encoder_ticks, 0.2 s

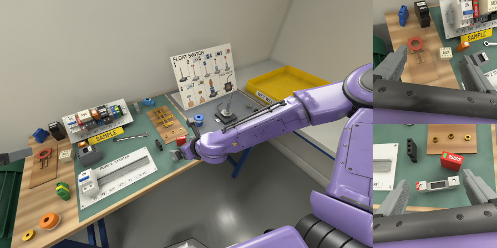R joints 134 41 36 136 28 45 83, 475 -105 80, 63 29 -72, 43 -90 0, 94. L joints 124 101 65 115 68 58 -11, 534 447 179, 75 -15 -64, -20 -98 0, 94. Torso joints 719. Base. Camera 127 -22 586, 67 -19 -72, -28 -96 0
3574,2511,2454,3596,2371,2559,2995,94,3456,3201,2785,3359,2824,2712,1925,94,719,0,0,2048

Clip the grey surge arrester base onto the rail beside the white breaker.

3540,2499,2463,3575,2346,2567,3011,94,3456,3199,2784,3358,2825,2712,1925,94,719,0,0,2048
